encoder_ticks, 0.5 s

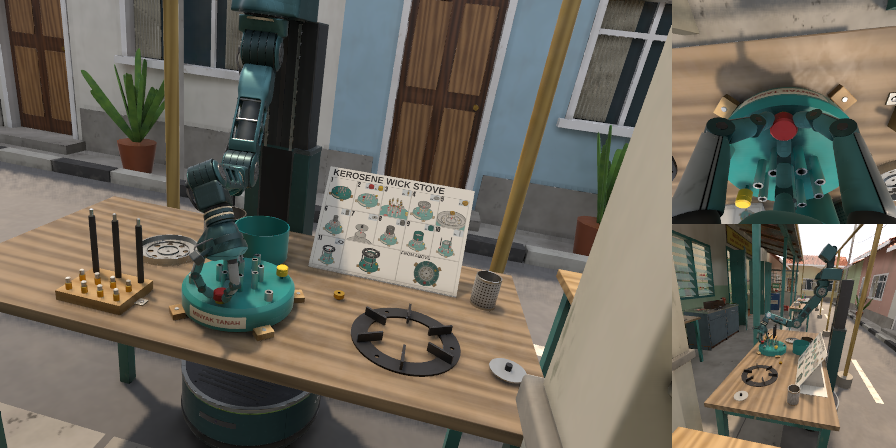R joints -15 26 81 28 -80 136, 541 173 84, -1 -1 -100, -48 -88 1, 26, tips 0 -21 151, 18 11 151, -19 11 152. Torso joints 704. Base. Camera 1279 621 595, -89 -26 -36, -32 94 12
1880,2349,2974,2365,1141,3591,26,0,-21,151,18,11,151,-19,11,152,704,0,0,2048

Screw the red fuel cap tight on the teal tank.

1859,2327,3031,2265,1186,3773,32,0,-24,152,20,12,152,-20,12,152,704,0,0,2048
